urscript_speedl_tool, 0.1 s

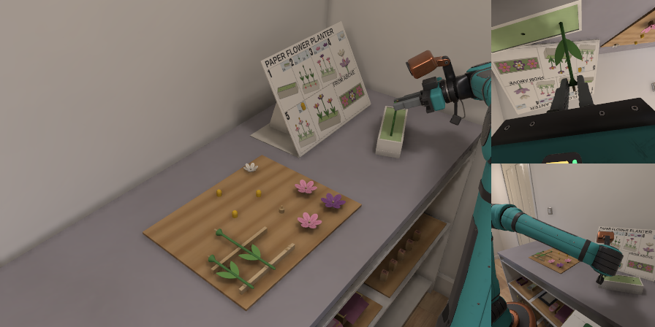R 420 662 1209, -84 45 30, -33 0 -94, 16. Camera 819, -1 58 81, 100 1 0

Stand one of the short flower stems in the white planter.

speedl(in_tool([0.022, -0.001, 0.008, 0.00, 0.00, 0.00]), a=5)
rq_move(231)
